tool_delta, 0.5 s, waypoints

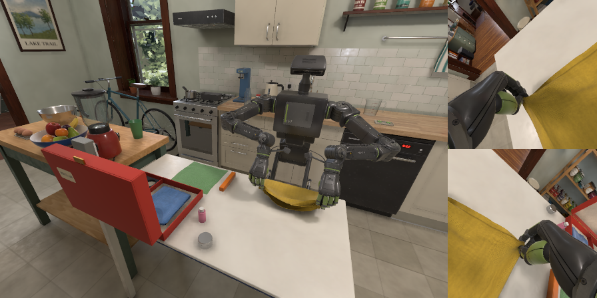R 183 588 776, 4 100 7, -41 8 -91, 0, tips 16 50 120, 23 59 126, 5 37 120, -13 47 121, -28 49 109. L 418 590 665, 3 100 8, 42 -8 90, 0, tips 11 -57 116, 22 -54 124, 2 -62 126, -13 -53 122, -28 -55 109. Base. Camera 1469, 0 45 89, 100 -1 0

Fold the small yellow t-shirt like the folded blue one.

R499501500t505528480i496472487m500498499r500500500l500500500 L500499500500500500500t509478485i498520490m502515494r500500500l500500500 B621500502
